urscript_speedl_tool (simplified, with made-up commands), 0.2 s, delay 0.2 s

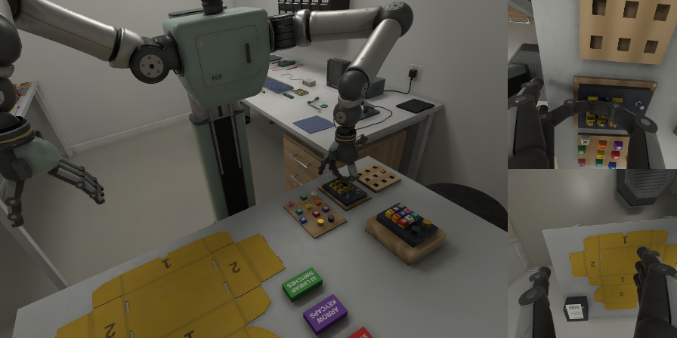R -430 341 428, 0 100 0, 89 0 46, 126, tips 0 -75 145, 23 74 147, 0 74 147, -23 74 147. L 227 577 736, 0 100 0, 47 0 -88, 0, tips 0 10 129, 23 -79 145, 0 -8 131, -23 -78 145. Base. Camera 603, -6 56 82, 99 10 0

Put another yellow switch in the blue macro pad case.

right: speedl(in_tool([-0.002, 0.001, 0.000, 0.00, 0.00, 0.00]), a=5)
right: rq_move(0)
right: set_thumb([0.000, 0.000, 0.000])
right: set_index([0.000, 0.000, 0.000])
right: set_middle([0.000, 0.000, 0.000])
right: set_ring([0.000, 0.000, 0.000])
left: speedl(in_tool([0.022, 0.004, -0.043, 0.00, 0.00, 0.00]), a=5)
left: rq_move(249)
left: set_thumb([0.000, 0.000, 0.000])
left: set_index([0.000, -0.023, -0.013])
left: set_middle([0.000, 0.000, 0.000])
left: set_ring([0.000, -0.020, -0.013])
set_base([0.000, 0.000, 0.00])
